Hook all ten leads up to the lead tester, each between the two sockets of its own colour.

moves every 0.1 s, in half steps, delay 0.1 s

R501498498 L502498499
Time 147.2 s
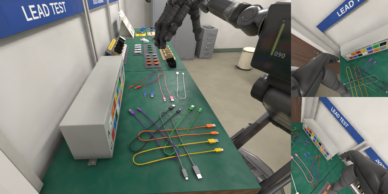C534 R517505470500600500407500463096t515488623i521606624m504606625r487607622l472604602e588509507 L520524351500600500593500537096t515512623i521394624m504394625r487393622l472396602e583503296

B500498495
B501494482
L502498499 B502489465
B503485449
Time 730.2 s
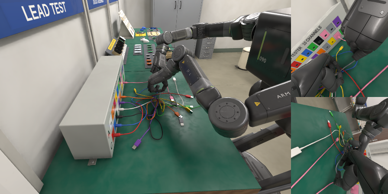C534 R510597437457590492518500402009t518529606i518561608m507544574r490540566l478539560e585550509 L511602408500600500599500487000t518463608i519448609m506457574r490460566l478461559e557573330

Lt502480486i503519485
Li501518486m500500497r500500497l501499497
Lt502483490i503516488m500500497r500500497
Rt500499500 Lm500500497r500500497l500500498
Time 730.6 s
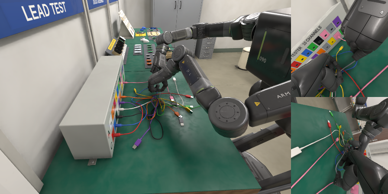C534 R510597437457590492518500402009t518528606i518561608m507544574r490540566l478539560e585550509 L511602408500600500599500487000t519459605i520451607m506457571r490460563l479460557e557573330

Lm500500497r500500497l500500498
Lm500500497r500500497l500500498
Lm500500497l500499498
Lm500500497r500499498l500499498
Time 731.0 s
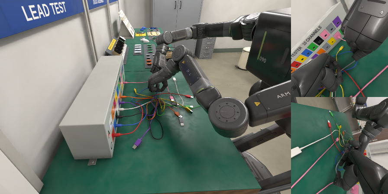C534 R510597437457590492518500402010t518528606i518561608m507544574r490540566l478539560e585550509 L511602408500600500599500487000t518459605i520450607m506457568r490460560l479460554e557573330

Ll500499498
Rt500499500 Lm500499498
Lr499499499l500499499
Lm500499499
Lm500499499r499499499
Rt500499500 Lr500498499
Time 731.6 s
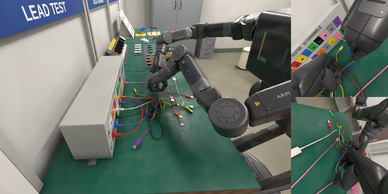C534 R510597437457590492518500402010t518528605i518561608m507544574r490540566l478539560e585550509 L511602408500600500599500487000t518459605i520450607m506455563r490458556l478458551e557573330

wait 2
R503502503t499499500 L501500498
R502508508 L501502498
R503512511 L501504498
R504512513t500498501
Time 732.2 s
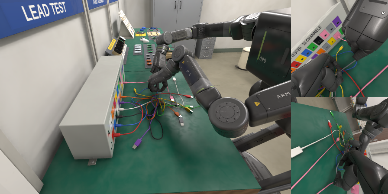C534 R510598438457590492518500402010t517528605i518562608m507544574r490540566l478539560e586550510 L511602408500600500599500487000t518459605i520450607m506455562r490457556l478458551e557574330

R504512513 L501502496
R503510516t500496501 L500504494
R503510516 L500504494
R503510516t500494501 L500504492
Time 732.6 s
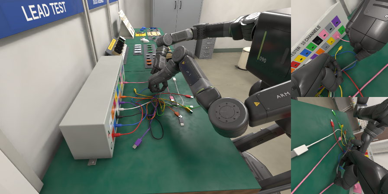C534 R511601439457590492518499402008t517530605i518563608m507544574r490540566l478539560e587551510 L511603409500600500599500486000t518459605i520450607m506455562r490457556l478458551e557574331

R505508517t500492501
R503506518t501492501 L498502488
R504504520
R504504520i501497499
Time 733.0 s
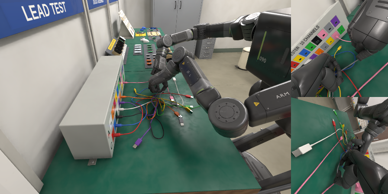C534 R511603441457590491518499402008t518531605i518564608m507544574r490540566l478539560e588551510 L511603409500600500599500486000t518459605i520450607m506455562r490457556l478458551e557574331

R504502520i501496499 L496500487
R501502518
Ri501495499
Rt501491501i501494498
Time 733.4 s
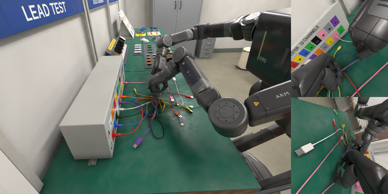C534 R511603442457590491517499402007t518532605i517564609m507544574r490540566l478539560e589551511 L512604410500600500599500486000t518459605i520450607m506455562r490457556l478458551e557574331

hold
hold
Ri501493497
hold
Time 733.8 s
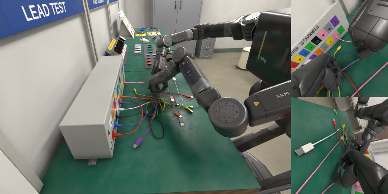C534 R511603442457590492517499402006t518532605i518564608m507544574r490540566l478539560e589551511 L512604410500600500599500486000t518459605i520450607m506455562r490457556l478458551e557574332

hold
R507500510497508497500t502490501
R508496506489518493500i501493497
R507494502484522490500
R502494501483524491500i501494498
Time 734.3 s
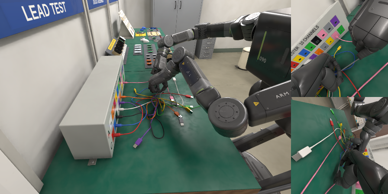C534 R512602441458591491509494401007t519531605i518561607m507544574r490540566l478539560e590551511 L511604409500600500599500486000t518459605i520450607m506455562r490457556l478458551e557574331

R501492502483524493500
R499492504483524493500t501493501i500498500
R499492504482524495500i500501501
R500492506482524495500i499504502
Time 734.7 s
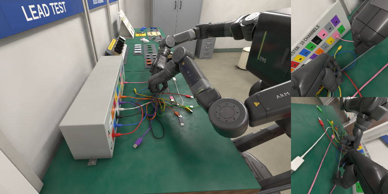C534 R511601441461591487492483402006t519529605i519556606m507544574r490540566l478539560e592551513 L511604409500600500599500486000t518459605i520450607m506455562r490457556l478458551e557574331

R500492506480524496500i499505501
R499490504480522496500i499504501
R499490504480522498500t500494500
R501490504481522499500t499494500
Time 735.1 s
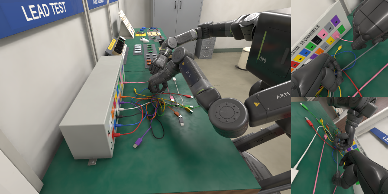C534 R511600441461590481476471407009t520529606i518562608m507544574r490540566l478539560e596550514 L511604409500600500599500486000t518459605i520450607m506455562r490457556l478458551e557574331

R501490504481524499500e522488510
R501492504481522499500t498495500e519488509
R499490504480522502500
R500490500482520503500t498502501
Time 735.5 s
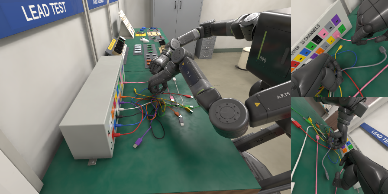C534 R510598441459588477464461415012t519526606i518562608m507544574r490540566l478539560e600548516 L511604408500600499599500487000t518459605i520450607m506455562r490457556l478458551e557574330

R501490498488514502500t499507501
Rt500507500
Rt500505499
Rt500502500
